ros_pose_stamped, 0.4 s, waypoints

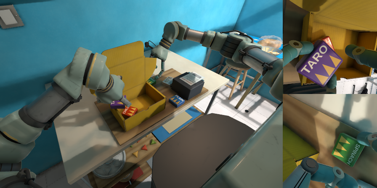R 618 -169 95, 7 57 -82, -11 -81 -57, 75, tips 0 28 102, 47 27 146, -47 27 147. L 473 83 149, 37 -37 -85, 59 -62 52, 58, tips 0 35 145, 35 -17 146, -35 -17 146. Base. Camera 110 213 503, 62 -40 -67, -56 -83 -3
right_pose: {position: {x: 0.6179, y: -0.1693, z: 0.0953}, orientation: {x: -0.952, y: 0.061, z: -0.019, w: 0.298}}
right_gripper: {position: 0.0750}
right_thumb: {thumb_x: 0.0000, thumb_y: 0.0283, thumb_z: 0.1016}
right_index: {index_x: 0.0469, index_y: 0.0270, index_z: 0.1465}
right_middle: {middle_x: -0.0469, middle_y: 0.0272, middle_z: 0.1465}
left_pose: {position: {x: 0.4728, y: 0.0826, z: 0.1488}, orientation: {x: 0.893, y: 0.358, z: 0.107, w: 0.251}}
left_gripper: {position: 0.0584}
left_thumb: {thumb_x: 0.0000, thumb_y: 0.0349, thumb_z: 0.1449}
left_index: {index_x: 0.0346, index_y: -0.0165, index_z: 0.1457}
left_middle: {middle_x: -0.0345, middle_y: -0.0165, middle_z: 0.1461}
base: {forward: 0.0000, left: 0.0000, turn_left: 0.000}

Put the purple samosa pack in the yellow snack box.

right_pose: {position: {x: 0.6176, y: -0.1705, z: 0.0955}, orientation: {x: -0.952, y: 0.062, z: -0.020, w: 0.298}}
right_thumb: {thumb_x: 0.0000, thumb_y: 0.0282, thumb_z: 0.1016}
right_index: {index_x: 0.0470, index_y: 0.0271, index_z: 0.1464}
right_middle: {middle_x: -0.0469, middle_y: 0.0273, middle_z: 0.1464}
left_pose: {position: {x: 0.4841, y: -0.0469, z: 0.1321}, orientation: {x: 0.825, y: 0.477, z: 0.151, w: 0.263}}
left_gripper: {position: 0.0436}
left_thumb: {thumb_x: 0.0000, thumb_y: 0.0347, thumb_z: 0.1449}
left_index: {index_x: 0.0267, index_y: -0.0155, index_z: 0.1439}
left_middle: {middle_x: -0.0265, middle_y: -0.0147, middle_z: 0.1448}
